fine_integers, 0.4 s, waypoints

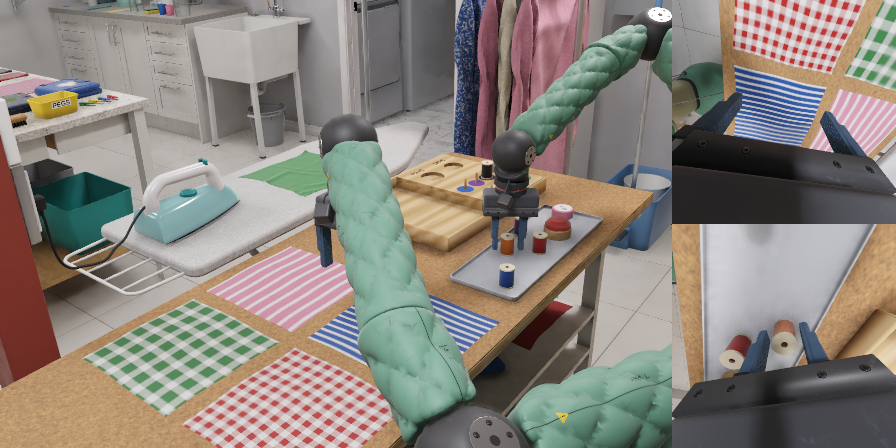R 601 -38 27, 0 0 -100, 87 50 0, 42. L 639 451 182, 0 -1 -100, 100 -5 0, 110. Base. Camera 52 1203 706, 58 -70 -42, -79 -62 -5
60129,-3789,2743,15698,27159,21,4233,63912,45118,18164,22770,21592,-67,11000,0,0,0

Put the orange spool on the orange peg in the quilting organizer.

60165,-3729,2814,15687,27250,-50,3034,63897,45139,18162,22769,21592,-68,11000,0,0,1
